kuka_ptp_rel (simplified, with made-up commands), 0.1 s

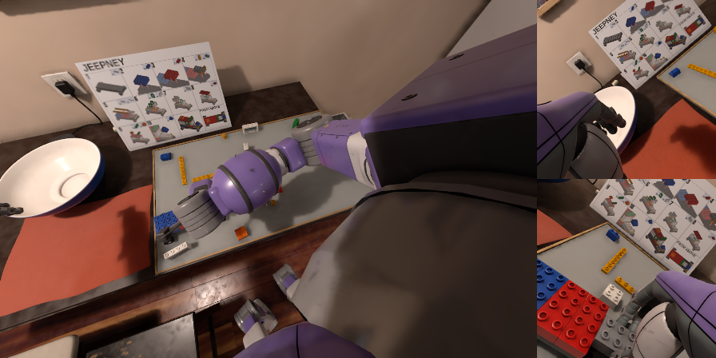R joints 66 26 -87 118 9 -102 101, 388 -34 66, 0 0 -100, 95 -30 0, 25, tips 15 26 124, 24 66 126, 6 66 125, -10 43 56. L joints 99 74 -84 102 86 -46 -2, 515 309 222, 0 0 -100, -87 50 0, 96, tips 15 12 123, 21 -106 124, 4 -106 125, -13 -107 122. Torso joints 461. Base. Head -41 61. Camera 122 -43 580, 37 -32 -87, -66 -75 0

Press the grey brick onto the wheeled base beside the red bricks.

R: PTP_REL {A1 -0.33, A2 -0.11, A3 -0.17, A4 -0.80, A5 -0.38, A6 0.72, A7 0.05}
R: GRIP(10.5)
L: PTP_REL {A1 0.01, A2 -0.11, A3 0.00, A4 -0.15, A5 0.04, A6 -0.03, A7 -0.06}
